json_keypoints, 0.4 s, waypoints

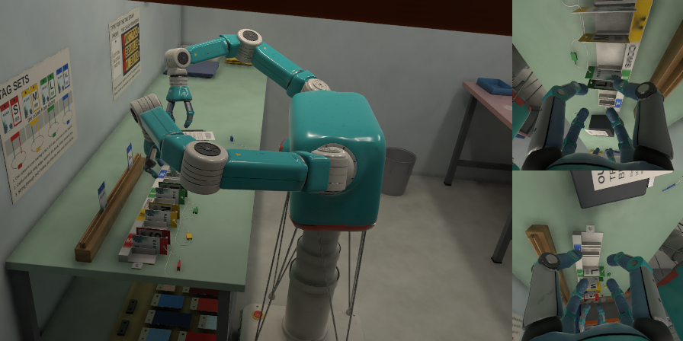R 502 -167 171, -12 31 -94, -74 61 29, 53, tips 0 -38 124, 27 0 123, 0 28 124, -29 0 124. L 491 105 146, -16 -33 -93, 69 64 -34, 53, tips 0 38 124, 27 0 123, 0 -28 124, -28 0 124. Base. Camera 227 1302 788, 0 -89 -46, -100 -5 8
{"right": {"points": [516.0, -204.6, 284.2, 528.9, -189.0, 160.4, 475.0, -144.9, 181.8], "thumb": [0.0, -37.8, 123.6], "index": [26.5, 0.0, 123.3], "middle": [0.0, 28.5, 123.7], "ring": [-29.0, 0.0, 123.7]}, "left": {"points": [509.6, 144.7, 257.4, 516.0, 127.9, 133.3, 466.0, 81.4, 158.3], "thumb": [0.0, 37.8, 123.6], "index": [27.2, 0.0, 123.5], "middle": [0.0, -28.3, 123.7], "ring": [-27.6, 0.0, 123.6]}, "base": [0.0, 0.0, 0.000]}

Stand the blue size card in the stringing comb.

{"right": {"points": [547.9, -203.8, 273.6, 538.4, -171.8, 156.0, 514.2, -137.4, 176.7], "thumb": [0.0, -21.8, 120.6], "index": [10.8, 0.0, 117.8], "middle": [0.0, 10.6, 118.2], "ring": [-10.3, 0.0, 118.2]}, "left": {"points": [540.0, 191.2, 249.9, 527.0, 154.2, 134.1, 506.6, 118.9, 157.1], "thumb": [0.0, 21.8, 120.6], "index": [10.7, 0.0, 117.9], "middle": [0.0, -10.5, 118.2], "ring": [-10.2, 0.0, 118.1]}, "base": [0.2, 0.0, 0.000]}
